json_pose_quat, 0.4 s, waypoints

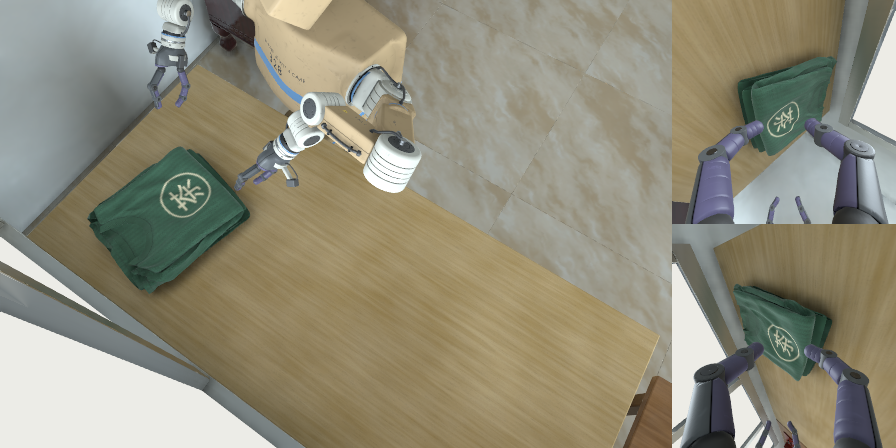R 390 -176 989, 59 31 -75, -79 0 -62, 47, tips 0 -32 146, 0 32 147. L 391 158 990, 59 -31 -75, 79 0 62, 48, tips 0 33 146, 0 -32 146. Base. Camera 650 731 2117, -28 -28 -92, -72 69 1
{"right": {"position": [0.390, -0.176, 0.989], "rotation": [0.332, -0.696, 0.624, -0.123], "gripper": 0.047, "thumb": [0.000, -0.032, 0.146], "index": [0.000, 0.032, 0.147]}, "left": {"position": [0.391, 0.158, 0.990], "rotation": [0.332, 0.695, 0.625, 0.124], "gripper": 0.048, "thumb": [0.000, 0.033, 0.146], "index": [0.000, -0.032, 0.146]}, "base": [0.000, 0.000, 0.000]}

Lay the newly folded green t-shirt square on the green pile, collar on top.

{"done": true}
